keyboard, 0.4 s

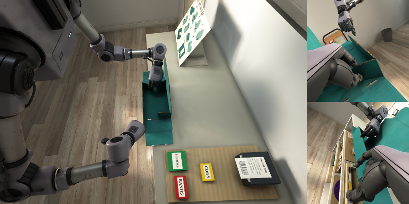R -143 710 287, 2 99 14, 33 -14 93, 39, tips 15 9 124, 24 83 126, 5 43 74, -11 40 66, -27 38 60. L -74 728 584, -22 96 -18, 7 20 98, 0, tips 13 -43 123, 21 -52 125, 5 -45 63, -12 -43 56, -28 -40 50. Base. Camera 1559, -7 83 55, 100 8 0

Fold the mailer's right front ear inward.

R> d49 f7 w13 q2 x1 thumb 0 1 0
